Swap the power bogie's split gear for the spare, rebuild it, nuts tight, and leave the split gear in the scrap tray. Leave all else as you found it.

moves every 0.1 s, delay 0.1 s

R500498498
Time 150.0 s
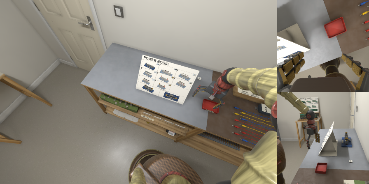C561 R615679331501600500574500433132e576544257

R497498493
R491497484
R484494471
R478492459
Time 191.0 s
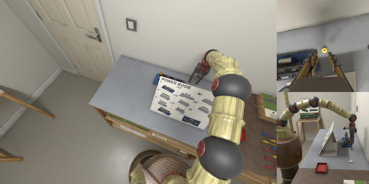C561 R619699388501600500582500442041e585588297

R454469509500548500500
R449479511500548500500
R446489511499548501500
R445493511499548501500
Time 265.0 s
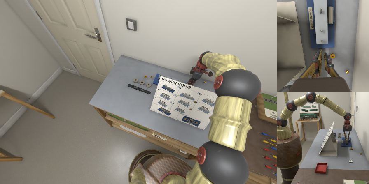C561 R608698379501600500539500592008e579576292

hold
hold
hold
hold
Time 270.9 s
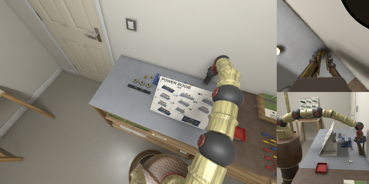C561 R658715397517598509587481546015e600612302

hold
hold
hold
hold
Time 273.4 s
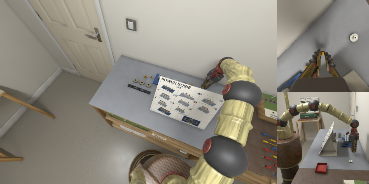C561 R645709379501600500538500408014e598594295

R494498491500552500500
R497498493500546501500
R499498495502536505500
R501497497506527510500
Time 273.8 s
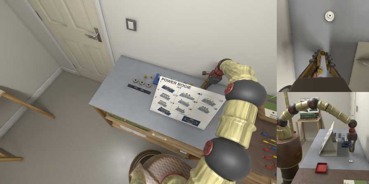C561 R643709376500600500472500404014e597591293

R502497497510517516500
R502498496514510520500
R503499496518505524500
R503499496521502526500
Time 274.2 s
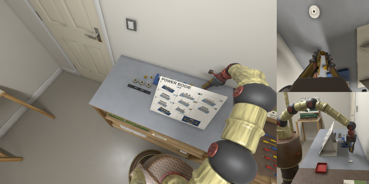C561 R643709375481597514440500420014e605590288

R504499497522500526500
R504500497521499525500
R503502497519499522500
R502503497516500518500
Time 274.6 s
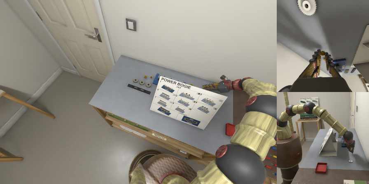C561 R644710375450577539438499421014e618600282

R501502497512500513500
R500502497508500509500
R499502498
R499502498502500502500
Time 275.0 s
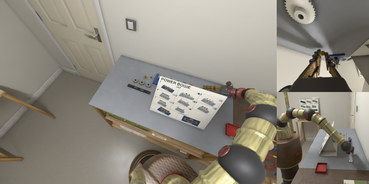C561 R645712374436558550439500421014e626611279

R500501499501500500500
hold
hold
hold
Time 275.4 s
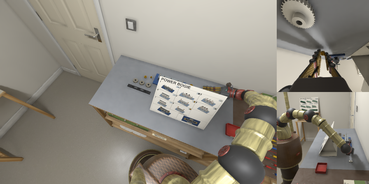C561 R645713374435556551438500421014e627613279

hold
hold
R499498499
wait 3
R500498499500500500516
hold
hold
R499498498
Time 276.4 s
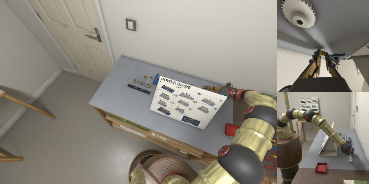C561 R645713374435556551439500421014e626614279

hold
hold
hold
hold
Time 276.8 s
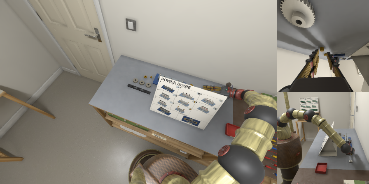C561 R645713374435556551439500421031e626613279

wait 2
R500496499
R499493499
R499489499498500496500
R498487499494500492500
R497485500489500487500
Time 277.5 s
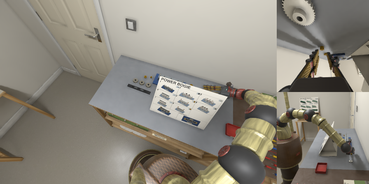C561 R644712374436558550438500421031e625611279

R496486500485500482500
R496487502482500477500
R496489502480500475500
R496492501479499474500
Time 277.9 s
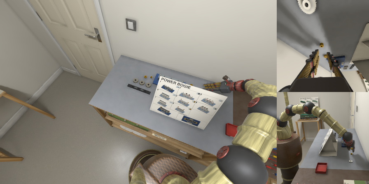C561 R644707375453580537438500421031e616595281

R496494501479499475500
R497496502481500477500
R498497501484500479500
R499498500488500484500
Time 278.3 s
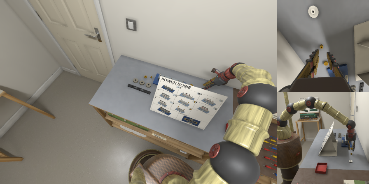C561 R643705375481597515439500421031e603587288

R499497499493500490500
R500498498
R500499498499500499500
hold
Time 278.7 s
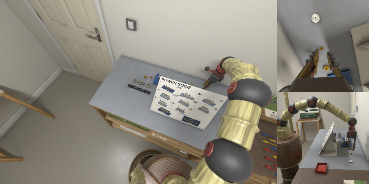C561 R643704376500600501438501421031e597587292

hold
R493489500500486500528
R484480502500470499500
R472475506500455499500
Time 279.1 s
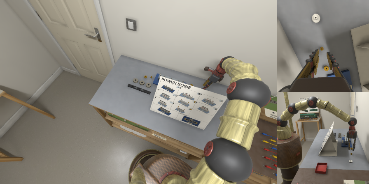C561 R642704376500600500444500417030e596587292

R462477508500446500500
R457480510499442501500
R456482511499441501500
R456484511500441500500
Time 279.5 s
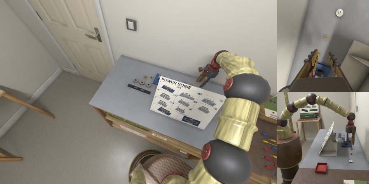C561 R628694380501600500514500401042e588580292

R455485510500441501500
R455485510500441501500
R455486511500440501500
R455486511500440501500
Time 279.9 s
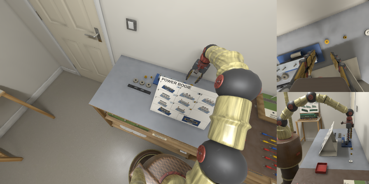C561 R611689384501600500578499437059e578575293

R455486511500441501500
R454489511500441500500
R454494510500441500500
R457502510500443501500
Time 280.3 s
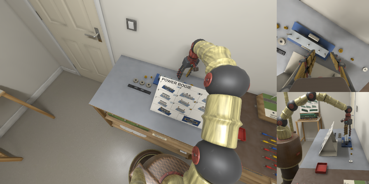C561 R590684390501600500596499529059e569573294

R463509509500447501500
R476514505500459501500
R488514501501472501500
R497509498501486501500
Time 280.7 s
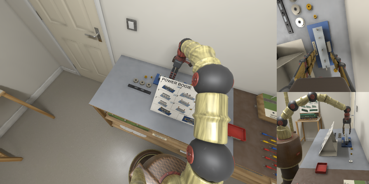C561 R576687394501600499555500583059e562576297

hold
hold
R500497498500500500500
R500498499
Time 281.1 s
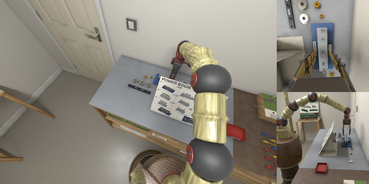C561 R574690394500600500539500592059e562577298

hold
R500500499
R501507498
R501516498
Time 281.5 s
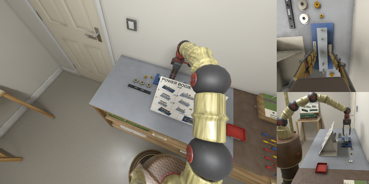C561 R574690394501600500539500592059e562577298

R501521498
R500520499500500500477
R500513498
R500504498
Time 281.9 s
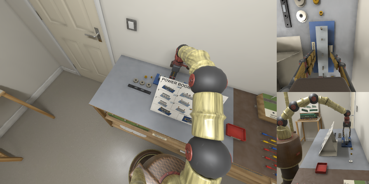C561 R574699394500600499539500592059e562581300

R500498498
hold
R500499498500500500485
hold
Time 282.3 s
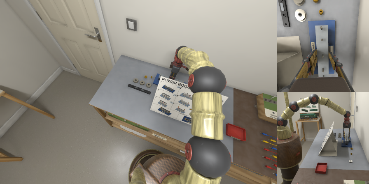C561 R574700394501600500539500592045e562582300

hold
hold
hold
hold
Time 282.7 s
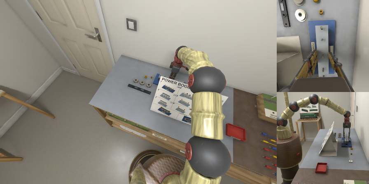C561 R574700394500600499539500592043e562582301

hold
hold
R500489499
R500479499
R500470499
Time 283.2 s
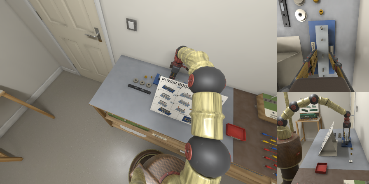C561 R574700394500600499539500592043e562582301

R498468498
R486470497501500500500
R471475497
R457487496
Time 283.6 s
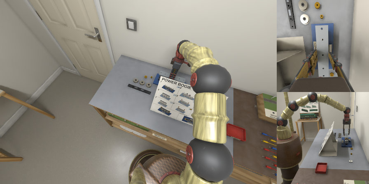C561 R573690393500600500539500592043e561575297

R448497495
R445506494
R445508495
R446509494
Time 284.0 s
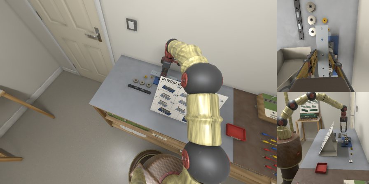C561 R552687392501600500539500592043e551573296

R446510493
R447510491
R447511489
R449513484
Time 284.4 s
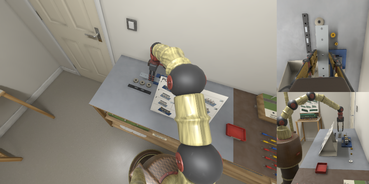C561 R530692390501600500539500592043e540574296

R452515479
R458517471
R464519464500500500500
R472521458
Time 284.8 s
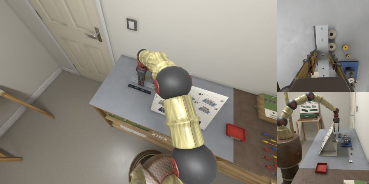C561 R510699381501600500539500592043e530574293

R479523457
R485524464
R490524474
R495518487
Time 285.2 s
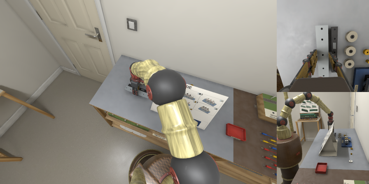C561 R500709366501600500539499592043e525572288

R499512494500500500514
R500504498
R500500498500500500516
hold
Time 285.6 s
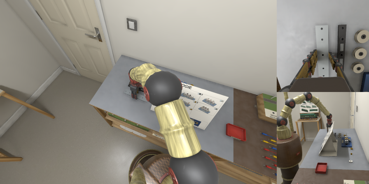C561 R499716362501600500539499592043e523574288

hold
hold
hold
hold
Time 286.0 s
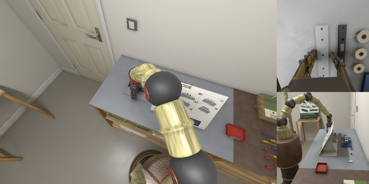C561 R499716362501600500539500592059e523574289

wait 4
R501498498
hold
hold
hold
R500490499
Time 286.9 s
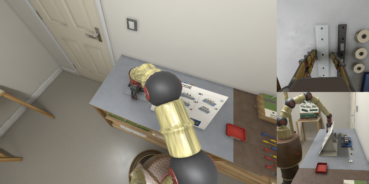C561 R499716362501600500539500592059e523574289

R501480500500500501488
R504466508
R508459516
R512457527
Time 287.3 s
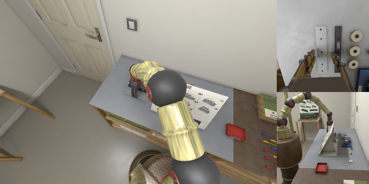C561 R500707365500600500539500592058e525571287

R516462532
R520467536
R526470536
R534476530
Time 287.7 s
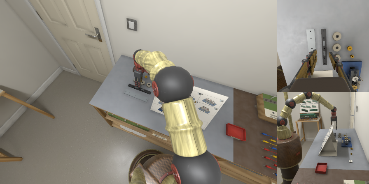C561 R507692379500600500539500592047e529569289

R542481524
R548487517
R551491512
R553494508
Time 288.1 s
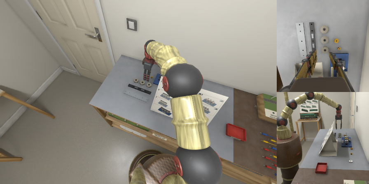C561 R525685389500600499539501592047e537571293

R553497505
R553500503
R553500503
R553501502
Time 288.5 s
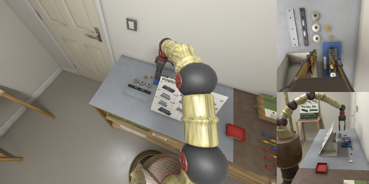C561 R547685392500600500539500592047e548572295

R552502502
R548504502
R542506501
R529508500
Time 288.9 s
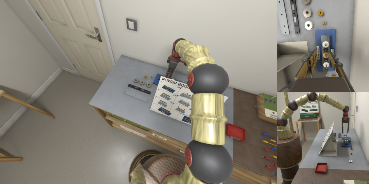C561 R566686393500600500539500592047e558574296

R517508499
R506504499
hold
hold
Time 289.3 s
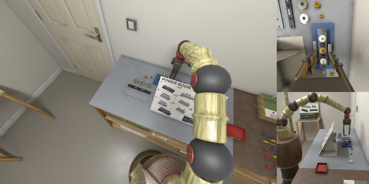C561 R574690394500600500539500592047e562577298

hold
R501505498
R501512498
R500521498
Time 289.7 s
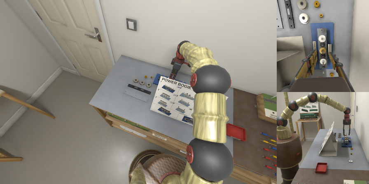C561 R574691394500600500539500592047e562578298

R500524499
R500522498
R500515498501500500477
R500507498
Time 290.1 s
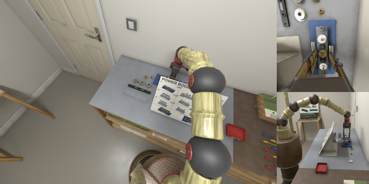C561 R574702393500600499539500592047e562583300

R500503498
hold
hold
R500498499500500500476
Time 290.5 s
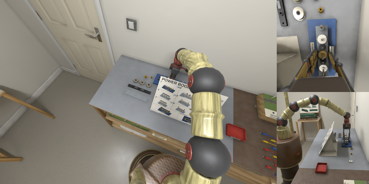C561 R574704394500600500539500592043e562584301

hold
hold
hold
hold
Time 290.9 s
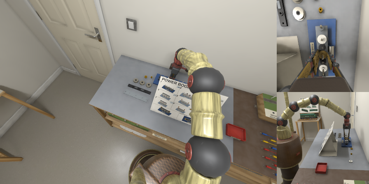C561 R574704394500600500539500592031e562584301

hold
hold
hold
R500487498
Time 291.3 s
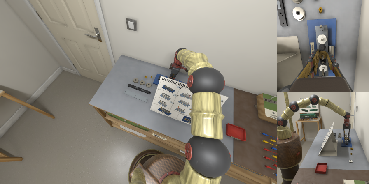C561 R574704394500600500539500592030e562584301

R500476498
R500466499
R501464498
R507460494499504500500
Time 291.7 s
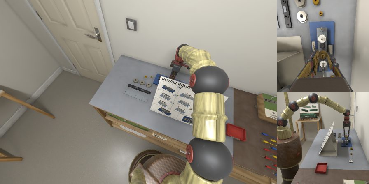C561 R574694394500600500539499592030e562579299

R515458489500509500500
R524457484500511500500
R530458480500512500500
R534461477499512500500
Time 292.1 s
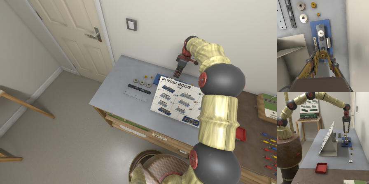C561 R582678389501600501550499587030e564570292

R535463477499512500500
R536464477499512500500
R536464477499513500500
R536464476499512500500
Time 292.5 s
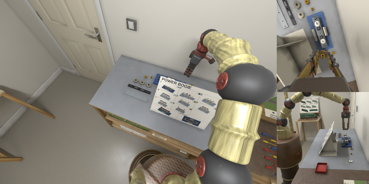C561 R597663380500600500565500576030e570561284

R536464476500512500500
R537464477500512499500
R537465476499512499500
R536465476499512500500
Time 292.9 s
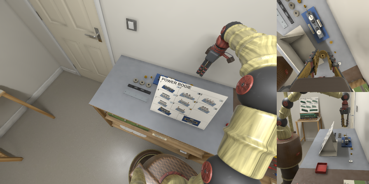C561 R612648371500600501577499563030e575554276

R536465476500512500500
R538468474500512500500
R539473471499512500500
R539482467499512500500
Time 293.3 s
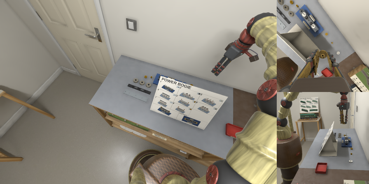C561 R628635361500600500587500549030e580550268

R538492463500512499500
R535505460500512499500
R531516459500513499500
R526526461499513500500
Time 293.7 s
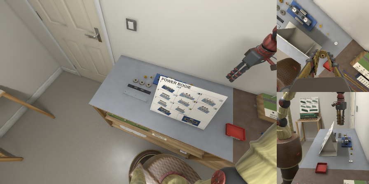C561 R641634349500600501594500535030e584546261

R522533463499512500500
R519536465500512499500
R518537464500512499500
R518535464500512499500
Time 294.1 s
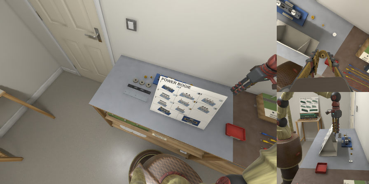C561 R652649332500600500599500515030e588546255

R518536464500512500500
R518536465500512500500
R518537465500512500500
R518537465500512499500
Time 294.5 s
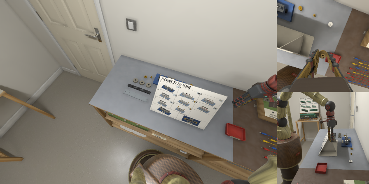C561 R659663320500600500600500500030e593547252

R518537464499512499500
R518536464499512499500
R517537465500513500500
R517537466500513500500
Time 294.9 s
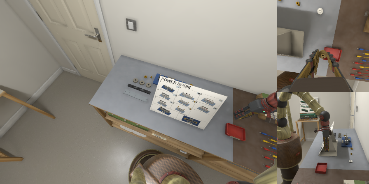C561 R668681304500600500598500480030e600551249

R517538466500512499500
R515537470500511499500
R512533475500510499500
R508525483500507499500
